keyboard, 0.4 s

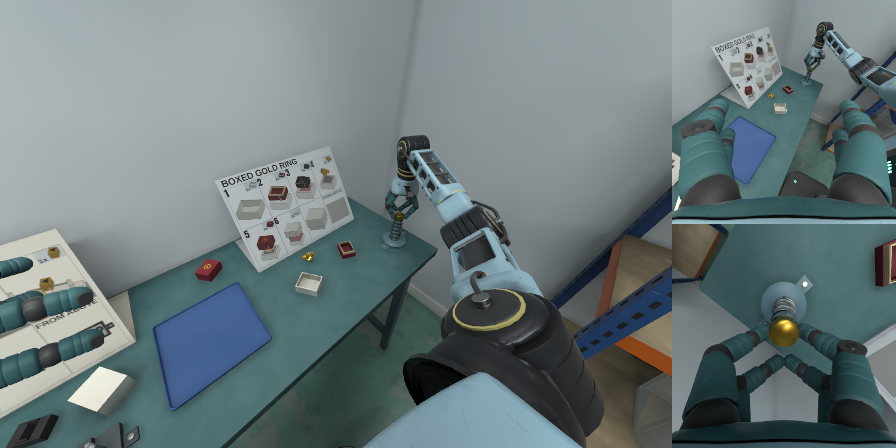R 215 448 623, 0 100 0, -100 0 7, 24, tips 18 -20 131, 19 20 131, -19 7 126, -19 -7 126. L -255 173 109, 42 40 81, 91 -17 -39, 112, tips 19 66 131, 19 -66 131, -19 -66 131, -19 66 131. Base. Camera 564, 0 63 78, 100 0 0

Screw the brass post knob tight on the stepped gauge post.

R> d11 s9 e46 x15
